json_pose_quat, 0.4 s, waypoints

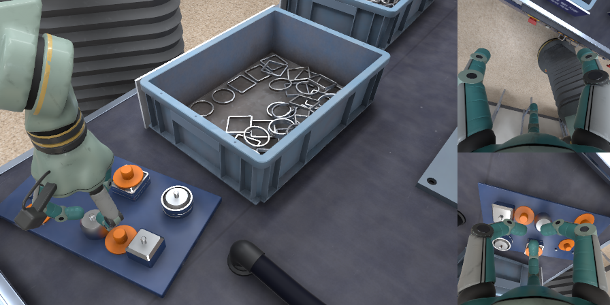R -1 -746 87, 0 0 -100, -59 81 0, 25, tips 0 -21 133, 18 10 132, -18 10 132. L 481 108 377, 0 0 -100, 0 -100 0, 142, tips 0 82 147, 71 -41 147, -71 -41 147. Base. Camera 117 -1097 546, 15 67 -73, 98 -21 0
{"right": {"position": [-0.001, -0.746, 0.087], "rotation": [0.002, -0.310, 0.951, -0.001], "gripper": 0.025, "thumb": [0.000, -0.021, 0.133], "index": [0.018, 0.010, 0.132], "middle": [-0.018, 0.010, 0.132]}, "left": {"position": [0.481, 0.108, 0.377], "rotation": [0.001, -1.000, -0.001, 0.001], "gripper": 0.142, "thumb": [0.000, 0.082, 0.147], "index": [0.071, -0.041, 0.147], "middle": [-0.071, -0.041, 0.147]}, "base": [0.000, 0.000, 0.000]}

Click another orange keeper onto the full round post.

{"right": {"position": [0.010, -0.765, 0.067], "rotation": [-0.002, -0.181, 0.983, -0.001], "gripper": 0.059, "thumb": [0.000, -0.037, 0.139], "index": [0.033, 0.018, 0.139], "middle": [-0.033, 0.019, 0.139]}}
